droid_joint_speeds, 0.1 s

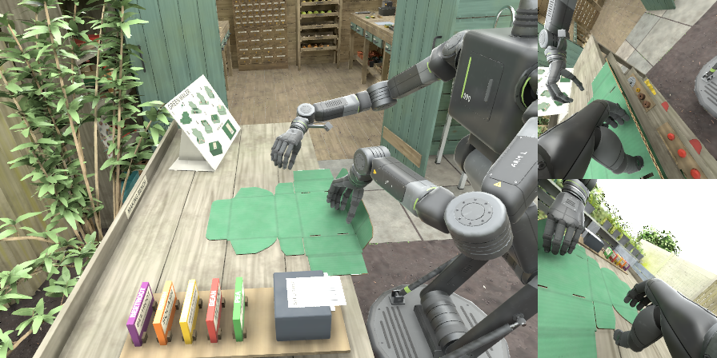R joints 39 41 -42 69 118 -48 -80, 559 -198 926, 28 44 -86, 38 77 51, 50, tips 15 14 124, 21 79 125, 4 80 125, -12 80 122, -28 82 109. L joints 53 34 -77 108 53 -60 -19, 399 43 891, 24 18 -95, -10 98 16, 67, tips 15 -6 125, 21 -87 125, 4 -88 126, -12 -88 122, -28 -90 109. Torso joints 392. Base. Camera 589 888 1519, 3 -86 -51, -100 0 -5

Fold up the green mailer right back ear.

[0.25, -0.57, 0.30, -1.34, 0.44, -0.99, -1.07, 0.47, 0.000, 0.000, 0.000, 0.000, 0.000, 0.000, 0.000, 0.000, 0.000, 0.000, 0.000, 0.000, 0.000, 0.000, 0.000, -0.05, -0.01, -0.02, -0.06, -0.03, 0.06, -0.03, 0.30, 0.000, 0.000, 0.000, 0.000, 0.000, 0.000, 0.000, 0.000, 0.000, 0.000, 0.000, 0.000, 0.000, 0.000, 0.000, 0.000, 0.000, 0.000, 0.00]
